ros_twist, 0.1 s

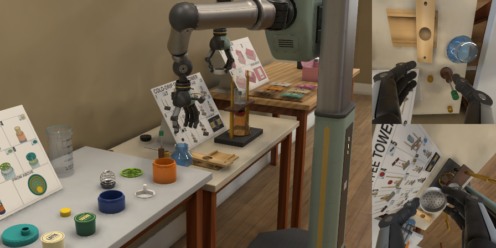R 413 -32 318, -1 0 -100, -79 -62 1, 51, tips 0 -36 145, 23 24 146, 0 32 147, -23 24 146. L 392 327 150, -1 1 -100, 11 99 1, 73, tips 0 47 145, 23 -44 147, 0 -44 147, -23 -44 147. Base. Camera -573 1981 732, 48 -83 -29, -87 -50 -1

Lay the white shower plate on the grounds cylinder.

right_twist: {linear: {x: -0.017, y: -0.007, z: 0.007}, angular: {x: 0.00, y: 0.00, z: 0.00}}
right_gripper: {position: 0.036}
right_thumb: {thumb_x: 0.000, thumb_y: 0.000, thumb_z: 0.000}
right_index: {index_x: 0.000, index_y: 0.000, index_z: 0.000}
right_middle: {middle_x: 0.000, middle_y: 0.000, middle_z: 0.000}
right_ring: {ring_x: 0.000, ring_y: 0.000, ring_z: 0.000}
left_twist: {linear: {x: -0.012, y: -0.007, z: 0.008}, angular: {x: 0.00, y: 0.00, z: 0.00}}
left_gripper: {position: 0.073}
left_thumb: {thumb_x: 0.000, thumb_y: 0.000, thumb_z: 0.000}
left_index: {index_x: 0.000, index_y: 0.000, index_z: 0.000}
left_middle: {middle_x: 0.000, middle_y: 0.000, middle_z: 0.000}
left_ring: {ring_x: 0.000, ring_y: 0.000, ring_z: 0.000}
cmd_vel: {linear: {x: -0.197, y: -0.059}, angular: {z: 0.01}}
